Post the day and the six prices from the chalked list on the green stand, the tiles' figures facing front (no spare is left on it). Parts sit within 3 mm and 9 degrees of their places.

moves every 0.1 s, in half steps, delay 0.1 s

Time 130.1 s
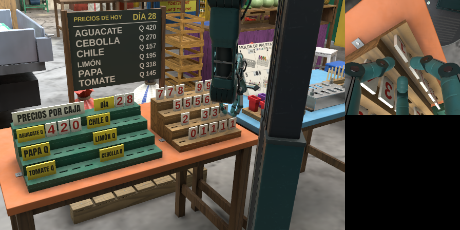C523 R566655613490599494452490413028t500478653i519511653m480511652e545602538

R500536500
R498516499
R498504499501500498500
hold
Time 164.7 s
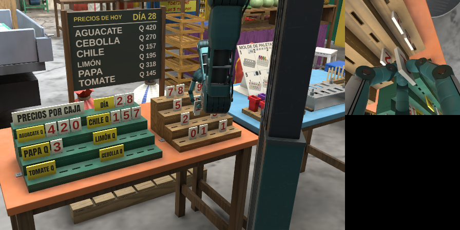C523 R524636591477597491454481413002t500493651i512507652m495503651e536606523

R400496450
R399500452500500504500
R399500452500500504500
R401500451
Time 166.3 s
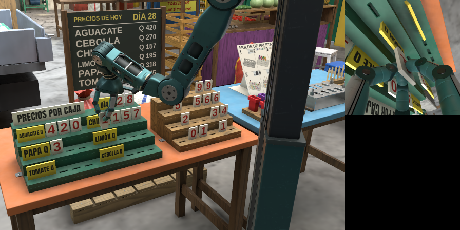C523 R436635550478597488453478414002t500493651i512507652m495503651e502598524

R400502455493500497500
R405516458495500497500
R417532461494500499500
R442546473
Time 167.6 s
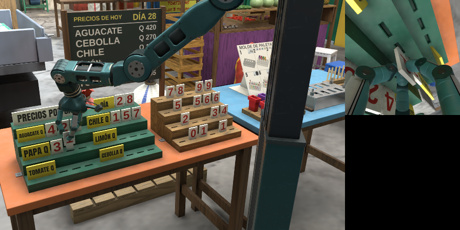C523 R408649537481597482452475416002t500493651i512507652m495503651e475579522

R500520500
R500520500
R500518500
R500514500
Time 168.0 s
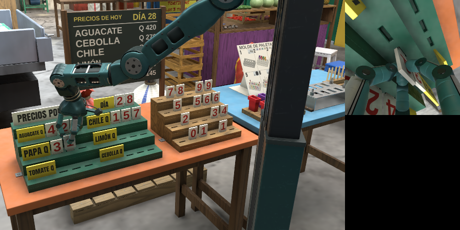C523 R409653537482597483450476417002t500493651i512507652m495503651e473577522

R500508500
hold
hold
R500502500
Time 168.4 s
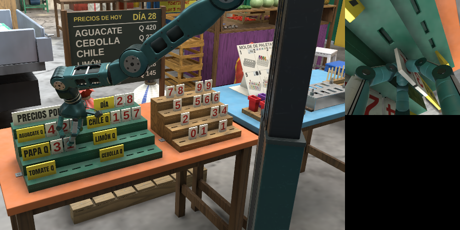C523 R409655537482597483450476417002t500493651i512507652m495503651e472576523

R500500500t500507495i486492491m510494492
Rt500495499i497499497m497502498
R500496500t500487501i506503500m487507501
R500486500t500486502i507504500m486508502
R500474500t500489502i507504501m487507502
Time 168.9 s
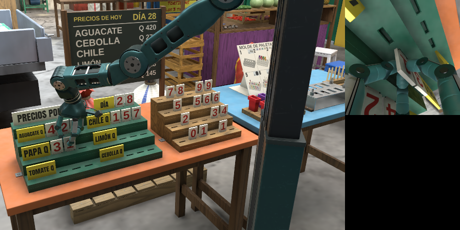C523 R408654537482597483450476417015t500484651i515509651m488507651e472576522

R503458504t500496501i503502501m495503501
R509444509
R526448525t500501500m501500500
R544460543
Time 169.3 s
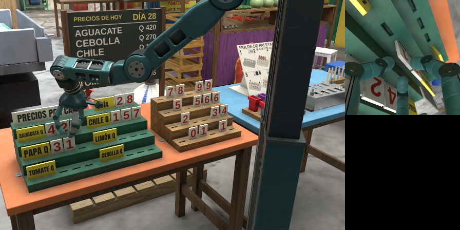C523 R410645539482597483450476417029t500477653i519511653m480512652e476579522

R560472559
R571476571
R573478574500500500500
R575478575
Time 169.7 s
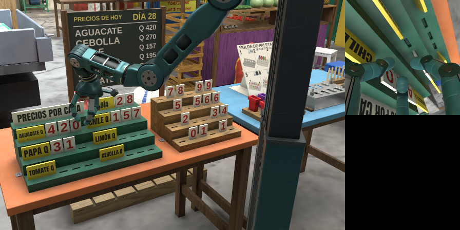C523 R423638552482597483450476417028t500478652i519511653m480511652e486588527

R575478575502498501500
R575476575
R573476574
R575478575502500501500
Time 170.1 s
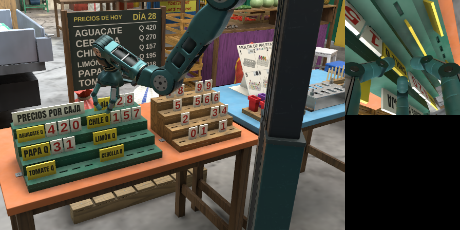C523 R440633568481597484451476416028t500478652i519511653m480511652e496593533

R575478575
R575478575502498501500
R573476574
R574476573502498501500
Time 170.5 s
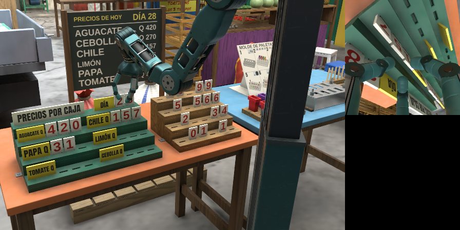C523 R456628584480597484452476416028t500478652i519511653m480511652e504595539

R573476574504498502500
R575476575
R575476575
R573476574502500501500
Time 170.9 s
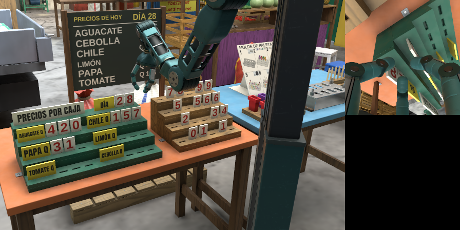C523 R473623600479597485453477415028t500478652i519511653m480511652e510595546

R573478574
R575476575502498501500
R576476573
R574478573502500501500
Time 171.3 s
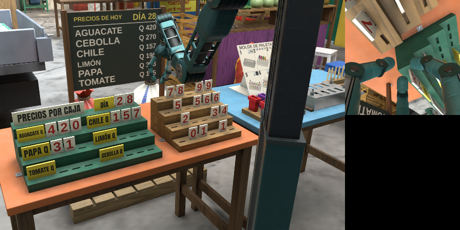C523 R489618616478597486454477414028t500478652i519511653m480511652e516591556

R572484572
R568496567503500499500
R554526554
R539556540
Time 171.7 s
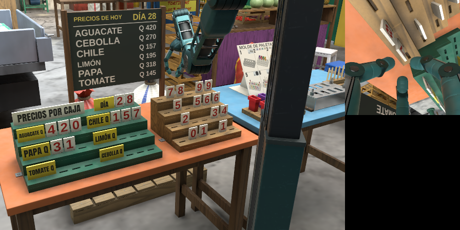C523 R504616631478597486454477414028t500478652i519511653m480511652e523586566

R523570522
R509570509
R502554501
R500536500
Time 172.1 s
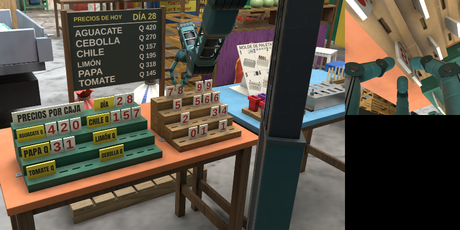C523 R509630636478597486454477414028t500478652i519511653m480511652e526587566

R500516500
hold
R498500499
hold
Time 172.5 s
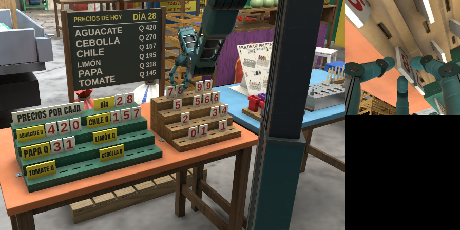C523 R509633636478597487454478414028t500478652i519511653m480511652e526588565

hold
hold
R500504500501500503500t500505500i495497500m504498500
R500508500
R500508500t500505500i495497500m504498500
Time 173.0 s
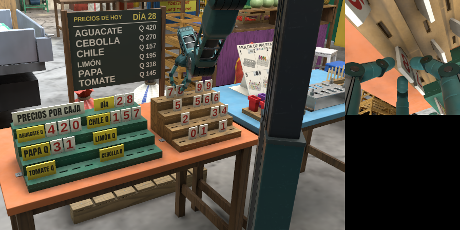C523 R508634636478597487454478414026t500479652i518511653m481511652e526588565

R498506499t500505500i495497500m504498500
Rt500505500i495497500m504498500
Rt500505500i495497500m504498500
Rt500505500i499499499m504498500
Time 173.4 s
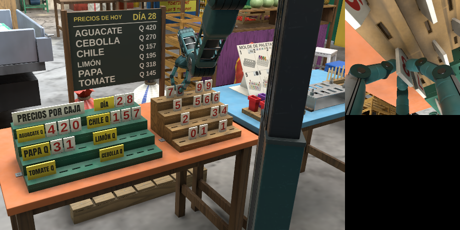C523 R508635636477596487454478414013t500486653i512507653m486508652e527588564

R501498498t500499500m505497500
R501488498m505497500
R500476500m505497499
R498452499t500504499i496498498m504498498
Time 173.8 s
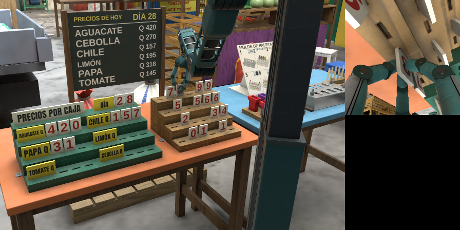C523 R508634635477597487454478414010t500487653i513507653m490506653e527588564

R495432496t500511496i488493494m511494493
R485416484504500502500t500515492i481489488m517490488
R472410469506500505500t500514491i479488486m519489486
R455424450510500507500m517490487
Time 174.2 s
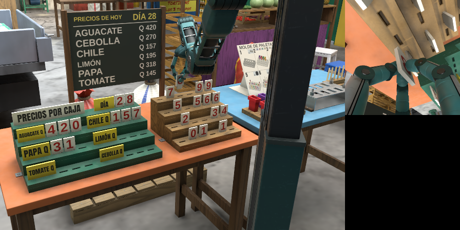C523 R507620634477597489454479414003t500492651i512507653m494504651e525587566

R440444434514500509500m517490488
R430466423515500509500t500511494
R426482419515500511500
R426498419513500510500
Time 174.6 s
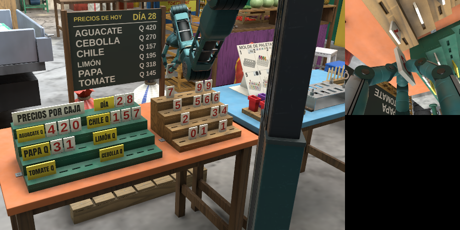C523 R495607622471596499455486412002t500493650i512507652m494503651e521591558

R426508419510500507500
R427514419508500506500
R427518421506500505500
R428524424
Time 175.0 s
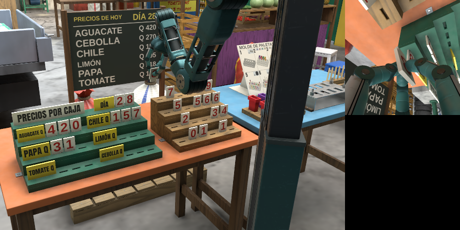C523 R479608604466594508455491411002t500493650i512507652m494503651e517598544

R426526423502500501500
R428528424
R427530426496500498500
R428530427493500497500
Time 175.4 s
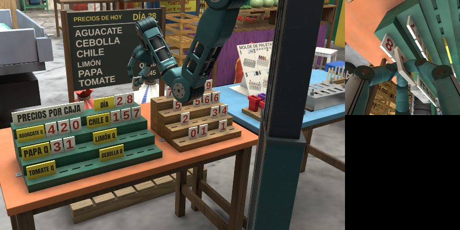C523 R462614588465593511455493411002t500493650i512507652m494503651e513601533

R427530426491500496500
R427530426487500494500
R426530427486500493500
R428532428484500492500
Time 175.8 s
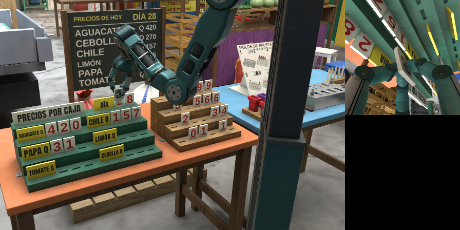C523 R447620572468595505454489412002t500493650i512507652m494503651e506599528

R428534428485500491500
R429538429483498490500
R432544433483498490500
R436556439482500491500
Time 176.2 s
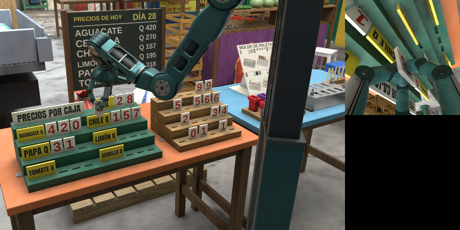C523 R431628556475597494454482413002t500493650i512507652m494503651e495594526

R444566445484500492500
R462568462489500495500
R479562479495500497500
R493548492
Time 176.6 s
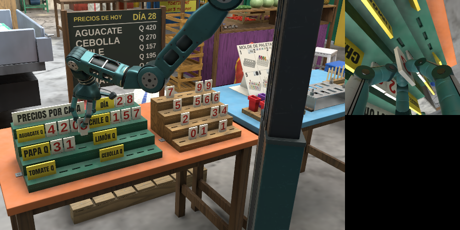C523 R419642544482597483452476415002t500493650i512507652m494503651e485588524

R499532497
R500516500
hold
hold
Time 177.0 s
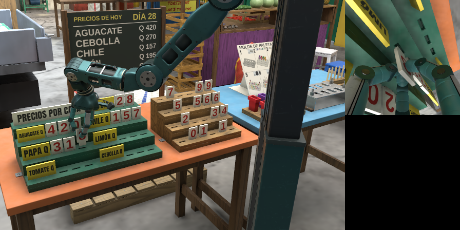C523 R418649543482597482452475416002t500493650i512507652m494503651e485587524

hold
hold
R500502500
R496506498
R496508498
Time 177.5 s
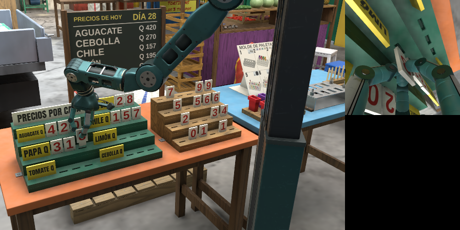C523 R418650543482597482452475416002t500493650i512507652m494503651e485587524

R498512499
R500516500
R500518500
R500518500
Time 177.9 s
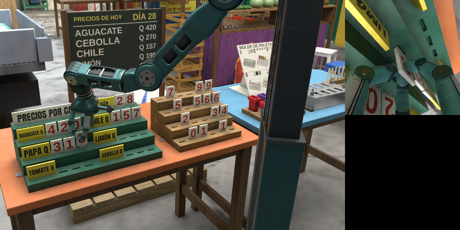C523 R418653543482597482452475416002t500493650i512507652m494503651e484587524

R502516501
R500508500
hold
hold
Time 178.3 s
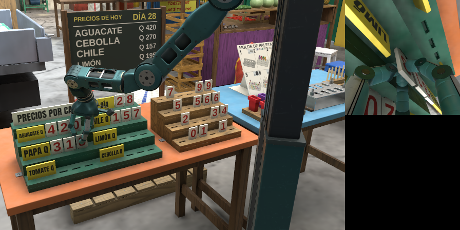C523 R418655543482597482452475416002t500493650i512507652m494503651e484587524

Ri480488487m516491488
R500498500t500505496i486492491m510494492
Rt500494500i498499497m497502499
R500496500t500487502i506504500m488507502
R500486500t500486503i507504501m487508503
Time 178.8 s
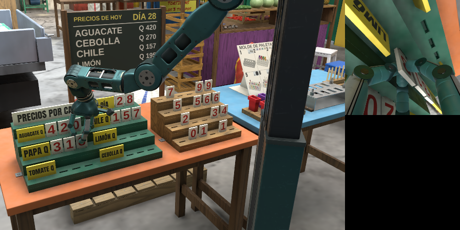C523 R418655543482597482452475416004t500491650i512507652m493504650e484587524

R502476501t500489502i507504501m488507502
R507462503t500496501i503502501m495503501
R516450508t500499500m499501500
R542452520t500501500
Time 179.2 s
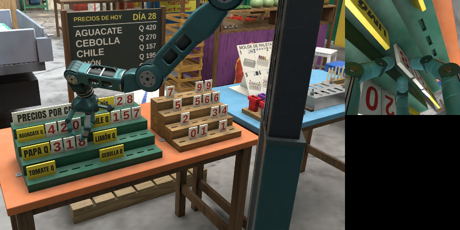C523 R418650543482597482452475416029t500477653i519511652m480512653e485588524

R569464532
R589480542t500501500
R595492547
R599502549
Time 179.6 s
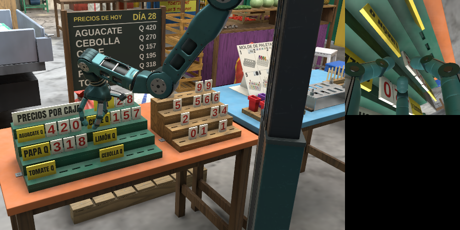C523 R431642549481597482452475416029t500478653i519511653m480511653e495595525

R600506547
R598506546502500501500
R596506545
R598506546
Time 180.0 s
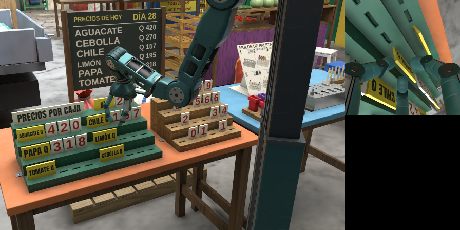C523 R453642559481597482452475416028t500478653i519511653m480511653e511602526

R598506546502498501500
R596506545
R598506546503500499500
R596506545503500499500
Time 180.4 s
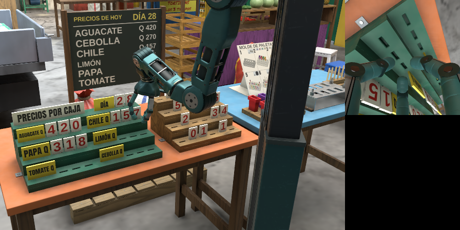C523 R474644569480596483453475415028t500478653i519511653m480511653e525605523

R596506545
R596506545504500502500
R598506546
R598504546
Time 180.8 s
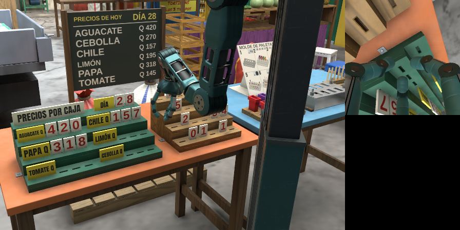C523 R495645579479596484454476415028t500478653i519511653m480511653e532606520

R598506546503500499500
R595506547
R595506547
R598504546503500499500
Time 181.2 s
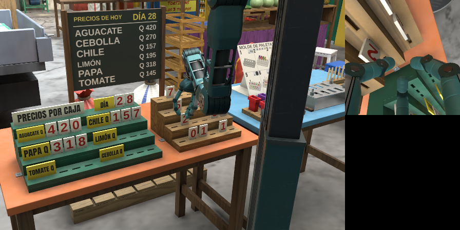C523 R516646589478596485454476414028t500478653i519511653m480511653e535606521

R598506546
R596510545502500501500
R595516547
R590528544
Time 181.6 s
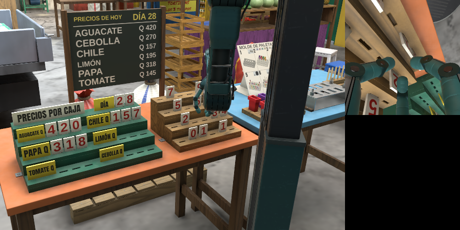C523 R537648598477596486454477414028t500478653i519511653m480511653e538605528

R581540538
R558552527
R531556514
R511546505
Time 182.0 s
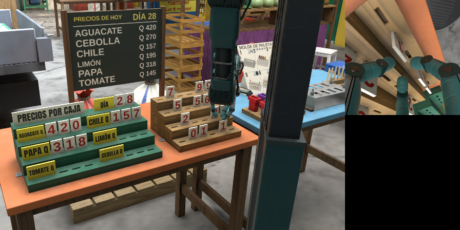C523 R555656607477596486454476414028t500478653i519511653m480511653e543603536

R502532501
R498516499
hold
hold
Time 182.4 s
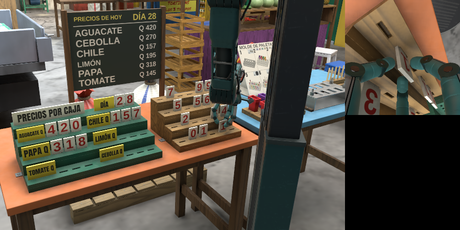C523 R556663607478596486454477414028t500478653i519511653m480511653e544603536

hold
R498504499t500505500i495497500m505497500
R498510499501500498500
R498510499t500505500i495497500m505497500
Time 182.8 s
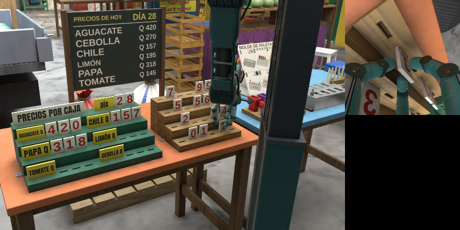C523 R556664607478597487454477414023t500481653i517510653m482510653e544603536

R500506500t500505500i495497500m505497500
Rt500505500i495497500m505497500
Rt500505500i494497500m505497500
Rt500505499i498499499m505497499
